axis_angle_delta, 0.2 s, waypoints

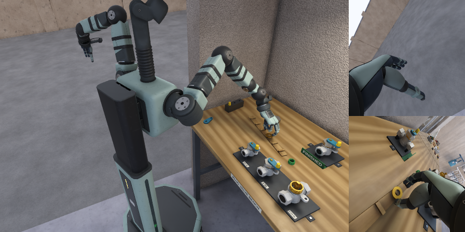R 491 -374 46, 1 -1 -100, -26 -97 1, 44, tips 12 11 104, 20 67 105, 5 68 105, -8 34 56. L 74 631 319, 0 2 -100, -31 -95 -2, 81, tips 13 10 103, 18 -89 104, 3 -89 105, -11 -90 102. Base. Camera -436 -739 810, 52 63 -58, 74 -67 -7

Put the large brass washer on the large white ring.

right position: 0.0 -0.1 -1.2; gripper: 4.4; thumb: 0.0 -0.1 0.0; middle: 0.0 0.0 0.0; ring: 0.0 0.0 0.0
left position: 0.0 0.0 0.0; rotation: 1.00 -0.05 0.01 0.1
base: 0.0 0.0 0.0
